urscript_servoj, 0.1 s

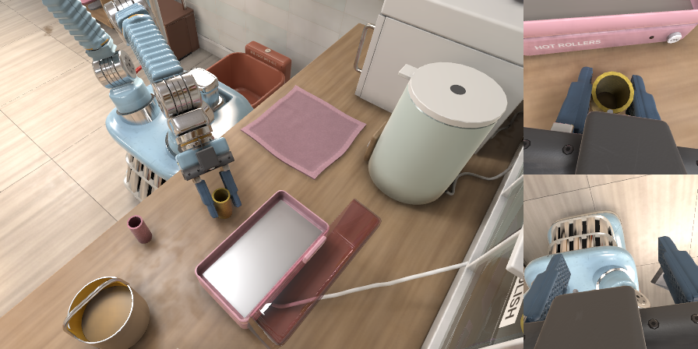R joints -49 10 -32 72 -14 105 14, 424 -202 60, 0 0 -100, 0 -100 0, 94. L joints 100 -36 32 107 13 35 -1, 295 597 36, 28 71 -64, 93 -37 0, 38. Torso joints 175. Camera 491 851 577, -45 -37 -81, -64 77 0
servoj([-0.8622, 0.1728, -0.5658, 1.2567, -0.2513, 1.8359, 0.2436]) # right
rq_move(0) # right
servoj([1.7524, -0.6339, 0.5635, 1.8672, 0.2216, 0.6191, -0.0202]) # left
rq_move(152) # left
set_torso([0.175])

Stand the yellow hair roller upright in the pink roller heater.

servoj([1.7523, -0.6338, 0.5636, 1.8684, 0.2215, 0.6184, -0.0204]) # left
rq_move(160) # left
